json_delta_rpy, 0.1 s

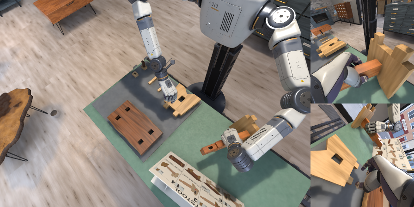R 519 6 126, 25 0 -97, 2 100 0, 26, tips 14 19 125, 15 75 126, 6 43 74, -10 40 66, -21 39 59. L 446 408 102, -39 22 -89, 49 87 0, 24, tips 15 -26 124, 21 -66 126, 4 -65 125, -13 -63 121, -28 -61 108. Base. Camera 838 333 946, -26 -39 -88, -71 70 -10

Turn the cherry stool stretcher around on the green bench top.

{"right": {"position": {"x": 3.4, "y": -2.0, "z": -9.1}, "rotation": {"roll": -0.1, "pitch": -0.5, "yaw": 0.3}}, "left": {"position": {"x": 0.7, "y": 7.5, "z": -1.1}, "rotation": {"roll": 0.9, "pitch": 0.4, "yaw": -5.9}, "grip": 0.09}}
